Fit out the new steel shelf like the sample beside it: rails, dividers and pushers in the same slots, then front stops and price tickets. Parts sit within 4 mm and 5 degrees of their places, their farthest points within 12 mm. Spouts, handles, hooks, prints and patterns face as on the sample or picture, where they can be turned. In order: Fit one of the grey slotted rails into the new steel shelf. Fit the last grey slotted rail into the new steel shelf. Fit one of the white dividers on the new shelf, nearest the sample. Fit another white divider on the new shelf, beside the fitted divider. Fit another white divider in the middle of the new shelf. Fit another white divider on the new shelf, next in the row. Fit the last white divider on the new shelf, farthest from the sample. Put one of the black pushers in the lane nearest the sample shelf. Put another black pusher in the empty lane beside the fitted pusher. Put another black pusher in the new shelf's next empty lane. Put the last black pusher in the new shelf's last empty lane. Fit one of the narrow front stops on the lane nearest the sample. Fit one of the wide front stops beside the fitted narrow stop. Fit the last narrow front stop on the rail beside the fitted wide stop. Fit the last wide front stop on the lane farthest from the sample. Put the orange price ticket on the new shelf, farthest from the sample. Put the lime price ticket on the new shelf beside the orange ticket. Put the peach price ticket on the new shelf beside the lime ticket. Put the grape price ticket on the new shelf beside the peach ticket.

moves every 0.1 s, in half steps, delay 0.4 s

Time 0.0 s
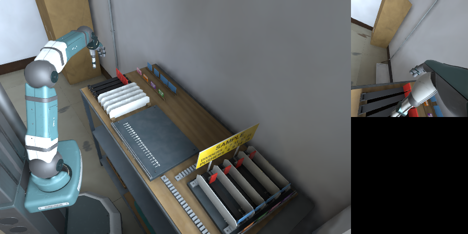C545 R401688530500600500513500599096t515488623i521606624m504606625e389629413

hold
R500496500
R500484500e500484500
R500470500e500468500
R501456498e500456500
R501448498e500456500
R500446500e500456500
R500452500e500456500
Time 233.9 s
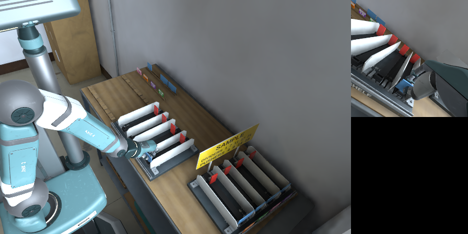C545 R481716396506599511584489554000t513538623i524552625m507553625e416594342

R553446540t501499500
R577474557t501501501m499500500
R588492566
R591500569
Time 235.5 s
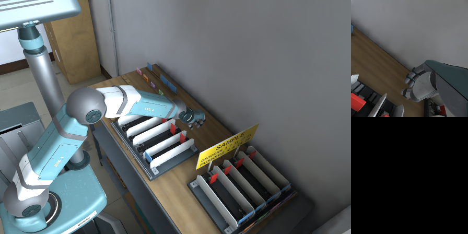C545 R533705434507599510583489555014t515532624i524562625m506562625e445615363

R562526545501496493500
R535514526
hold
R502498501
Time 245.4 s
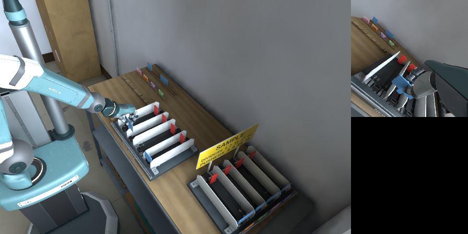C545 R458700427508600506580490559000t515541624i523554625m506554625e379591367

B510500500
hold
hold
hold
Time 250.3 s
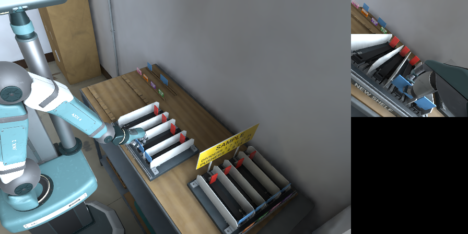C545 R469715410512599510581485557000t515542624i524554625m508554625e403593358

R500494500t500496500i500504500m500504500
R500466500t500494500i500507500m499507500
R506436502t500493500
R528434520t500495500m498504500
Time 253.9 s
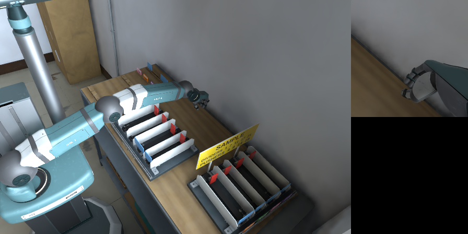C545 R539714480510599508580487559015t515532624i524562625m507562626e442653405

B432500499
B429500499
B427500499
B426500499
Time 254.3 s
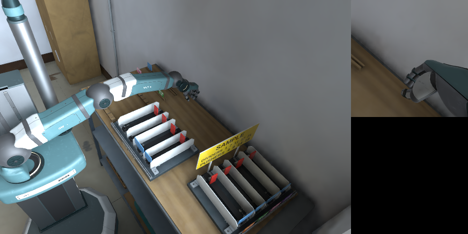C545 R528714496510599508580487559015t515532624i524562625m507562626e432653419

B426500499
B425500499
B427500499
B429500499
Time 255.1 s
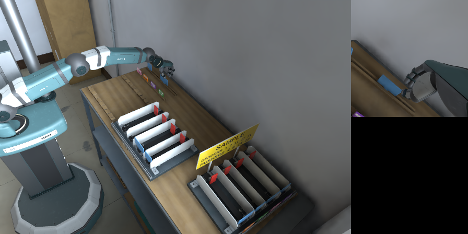C545 R494714544510599508580487558015t515532624i524562625m507562626e397653468

B451500499
B458500499
B465500500
B473500500
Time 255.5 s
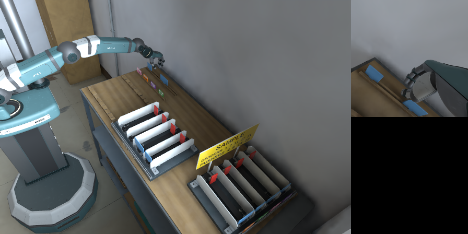C545 R478714566510599508580487558015t515532624i524562625m507562626e382653490

B481500500
B488500500
hold
hold
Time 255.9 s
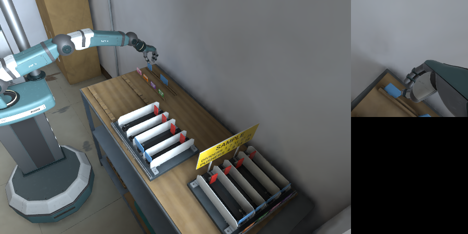C545 R468714580510599508581487558015t515532624i524562625m507562626e371653505

hold
hold
hold
hold
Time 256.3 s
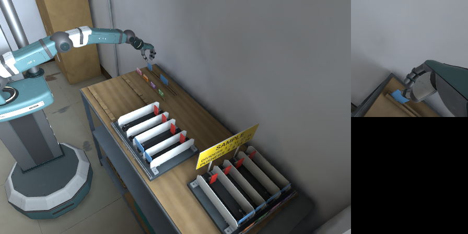C545 R465714585510599508581487558015t515532624i524562625m507562626e368653509

hold
hold
R504518488496498499500
R509538479494496498500
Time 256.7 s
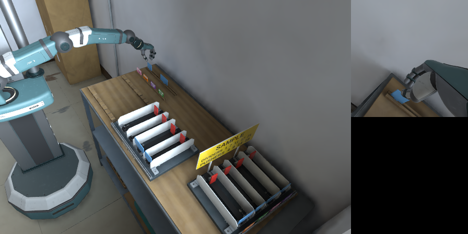C545 R465714585510599508581487558015t515532624i524562625m507562626e368653509

R508550484
R503548493
R500532497
R500510500500500500500
hold
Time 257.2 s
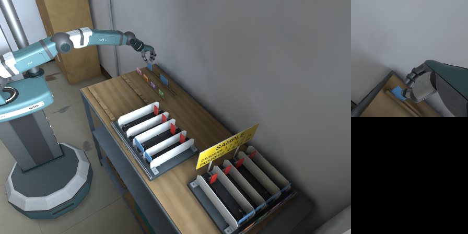C545 R466718583511599506580488559015t515532624i524562625m507562626e369654509

hold
hold
Rt500504500i500495500m500494500
hold
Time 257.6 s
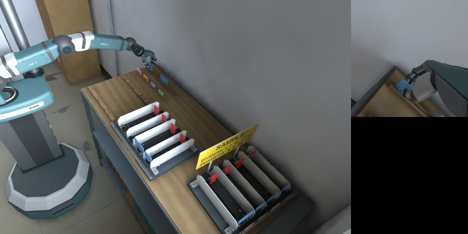C545 R467724582511599505579488560015t515532624i524562625m507562626e369657509

Ri500494500m500494500
Rt500503501i500494500m500494500
Rt500503501i500494500m500494500
Rt500504500
Rt500503499i500498499m499498499
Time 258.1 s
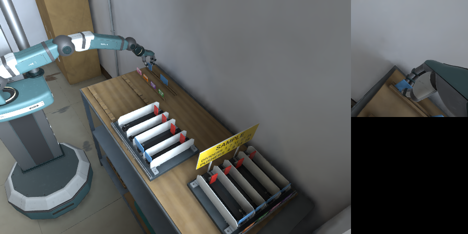C545 R466724582511599505579488560007t515535624i524558626m507557626e369657509

Rt501509497i499496498m499496497
Rt501515494i498494497m499493496
Rt502518493i498492497m499492496
Rm499492496
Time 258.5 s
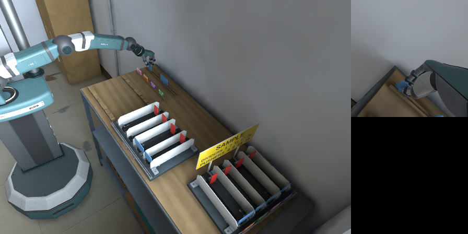C545 R466724582511599505579488560000t515537625i524553626m507552626e369657509

hold
Ri498492497
hold
hold
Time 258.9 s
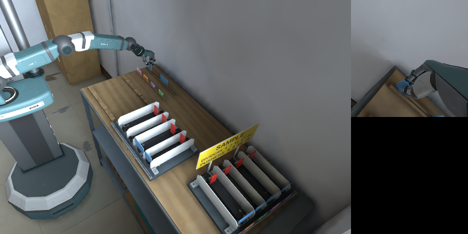C545 R466724582511599505579488560000t515539624i524552625m506552625e369657509

R498466499
R494432495
R470418476
R444430457
R424446444
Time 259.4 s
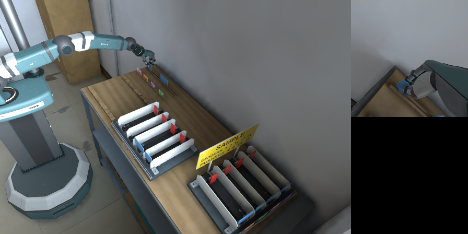C545 R466724582511599505579488560000t515539624i524552625m506552625e369655509

R414466438499500502500
R409480434
R406488434
R406490434
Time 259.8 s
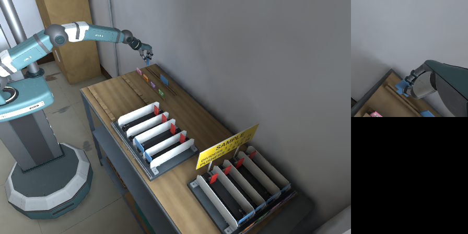C545 R461711577511599505579488559000t515539624i524552625m506552625e364639505

R408492436
R409492434
R409490434499502504500
R408490436
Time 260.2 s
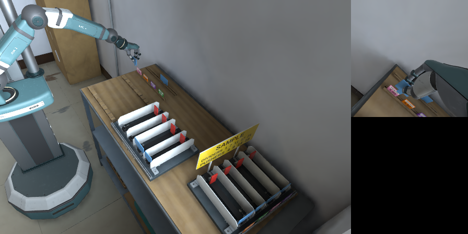C545 R440705563511599505579488559000t515539624i524552625m506552625e348612494

R410492437
R408492436
R409490434
R409490434i497491497
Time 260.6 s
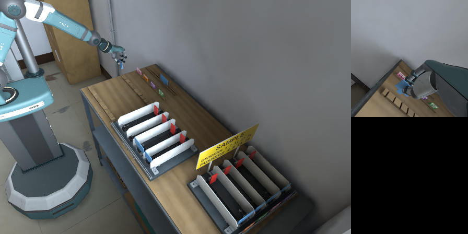C545 R423703551511599505580488559000t515539624i524552625m506552625e338603487

R411492438
R423492445
R437494457497500503500
R463496475
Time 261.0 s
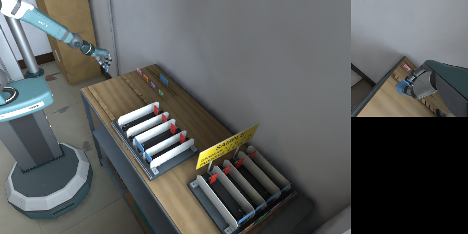C545 R404701537510599505580488559000t515539624i524552625m506552625e323594476

hold
R500500500
hold
B501500500
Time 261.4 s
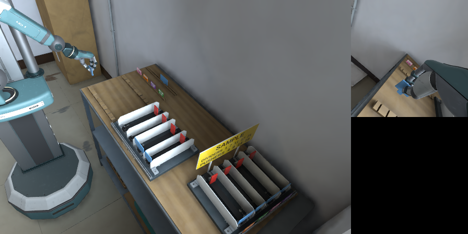C545 R388700526510599505580489559000t515539624i523552626m506551625e309591466

B507500500
B518500500
B532500500
B545500500
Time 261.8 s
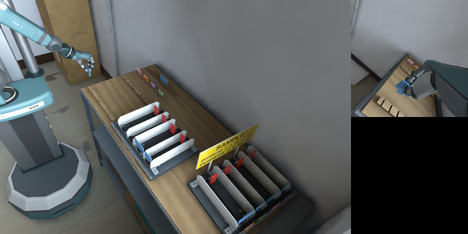C545 R386700525509599504580490559000t515539624i523552626m506551625e307590465

B555500501
B561500501
B564500501
Rt501517494i498491496 B565500500
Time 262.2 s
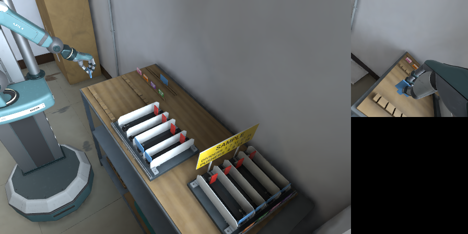C545 R390700520509600504580490559000t515539624i523552626m506551625e311590460

B562500501
B556500501
B548500501
B537500500
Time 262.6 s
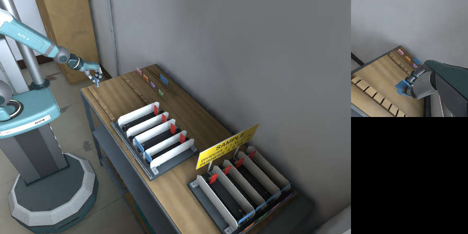C545 R404700499509600504580490559000t515539624i523552626m506551625e325590440

B523500500
B510500500
B508500500
B517500501
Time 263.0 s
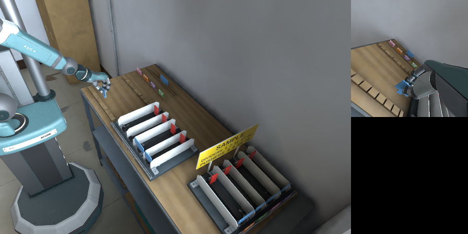C545 R418700480509600505580490559000t514538624i524551625m506552625e339590420

B532500501
B545500502
B554500503
B560500504
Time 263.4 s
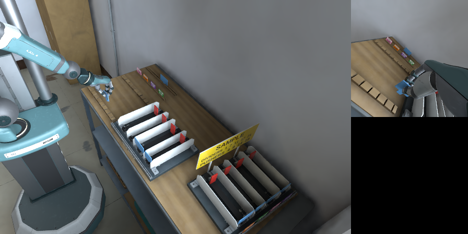C545 R421700474509599504580490559000t514539624i524551625m506552625e344590413

B565500504
B567500504
B565500504
B559500504
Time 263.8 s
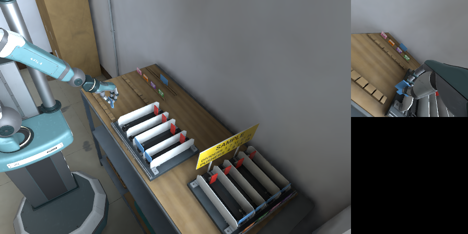C545 R431700461509600504580490559000t514539624i524551625m506552625e353590401

B551500503
B542500503
B530500502
B516500501
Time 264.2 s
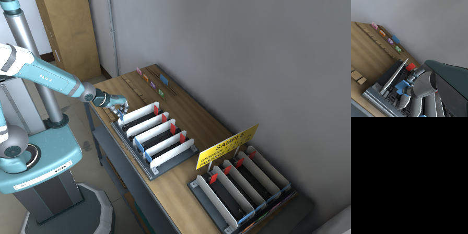C545 R446700440509600505579490560000t514539624i524551625m506552625e369590379

hold
hold
hold
hold
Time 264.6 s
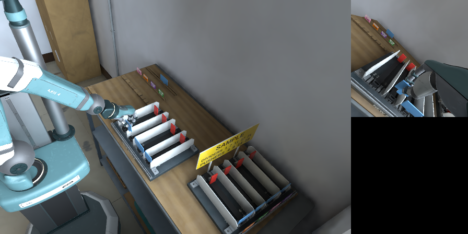C545 R457700426509600505579490561000t514539624i524551625m506552625e379590364

hold
hold
hold
hold
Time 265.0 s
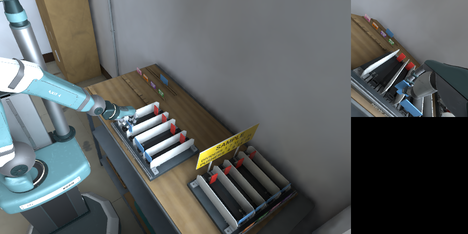C545 R457700425509600505579490561000t514539624i524551625m506552625e380590363

hold
R503522503503502500500
R505542504504506501500
R505552504
R502546501503502500500
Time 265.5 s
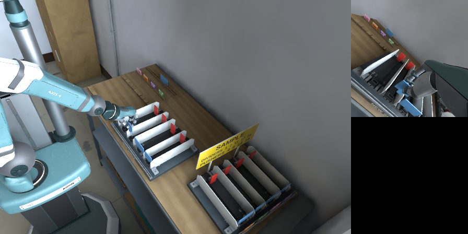C545 R457700425509600505579490561000t514539624i524551625m506552625e380590363

R500528500
R500510500500500500500
hold
hold
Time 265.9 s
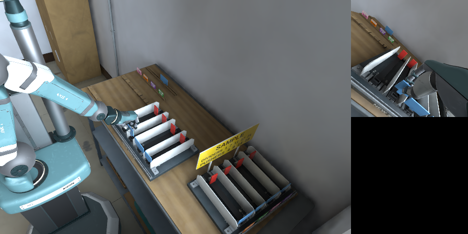C545 R458709426509599507580489559000t514539624i524551625m506552625e388592369

hold
hold
hold
R498502499
R498504499
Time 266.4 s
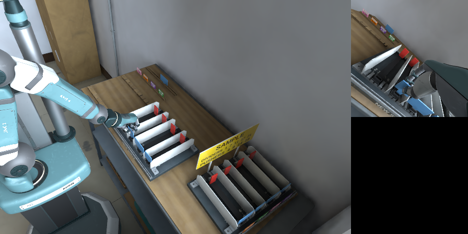C545 R458710426508599507580489559000t514539624i524551625m506552625e389592370

R500506500503502500500
R500508500
R500510500500500500500
R500510500
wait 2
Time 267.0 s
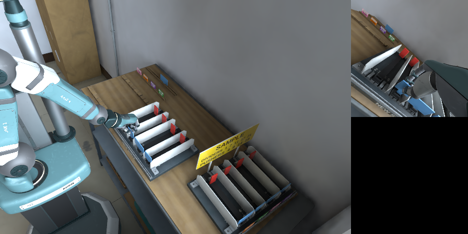C545 R458711426509599508581488558000t514539624i524551625m506552625e389592370

R498512499t503520492i497490496m499491496
R497518497t503525489i497488494m499489494
R496522499
R496526499t504525489m499488494
Ri496489495m499488494
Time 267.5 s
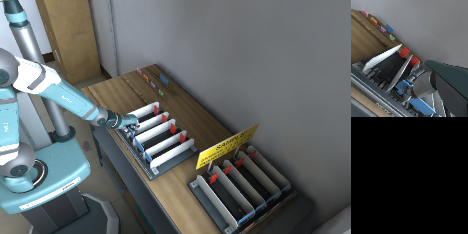C545 R458712426509599508580488558000t514539624i523551625m506551625e390592371

hold
hold
hold
hold
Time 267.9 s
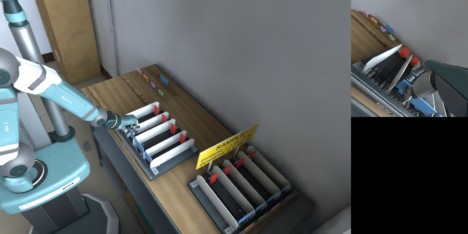C545 R458712426510599508580487558000t514539624i525551625m502551625e391593371

Rt504523490i497490495m504489494
Rt504521491i497491496m504490495
Rt503519492m502490495
Rt502518493
Rt502517493i498491496m498490495
Rt502516494i498491497
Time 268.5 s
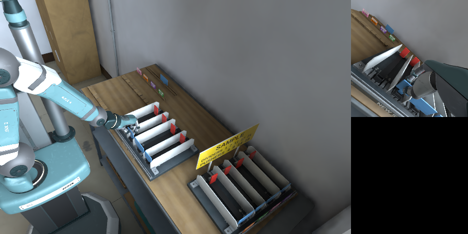C545 R458712426510599508580487558000t515540624i524552625m506552625e391593371

hold
R498512499
R498502499
R500494500500502503500
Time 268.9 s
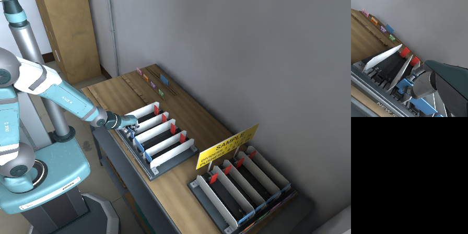C545 R458713426510599508580487558000t515540623i524552625m506552625e391593371

R500486500502502501500
hold
hold
hold
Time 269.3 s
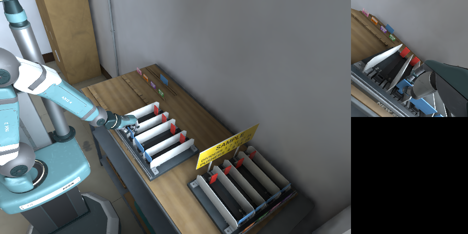C545 R458712426509599508580488558000t515540624i524552626m505552625e390593371

hold
R500498500
hold
hold
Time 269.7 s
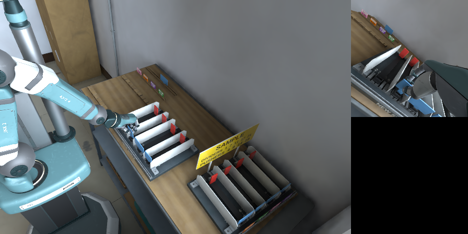C545 R458711426508599508581488557000t515539624i524552626m505552625e389592370

hold
R498504499500498497500
R498506496498496496500
R498508496
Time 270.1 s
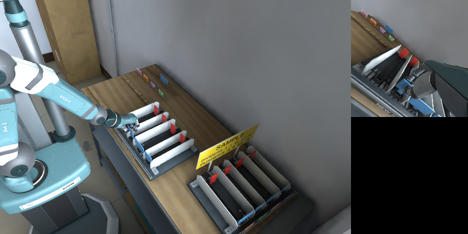C545 R458710426508599508581488557000t515539624i524552626m505552625e389592370

R498508499
R500508500
R500508500
R500506500
hold
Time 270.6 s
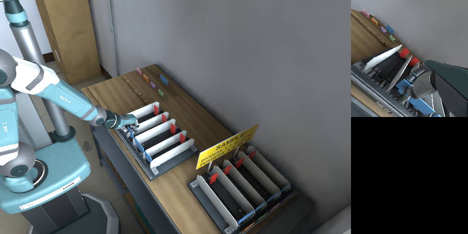C545 R458711426510599508580487559000t515539624i524552626m505552625e389592370

hold
R500506500t502519493i497490496m500490495
R500512500t503524490i496488495m500488494
R500516500t503524489i496488494m500487493
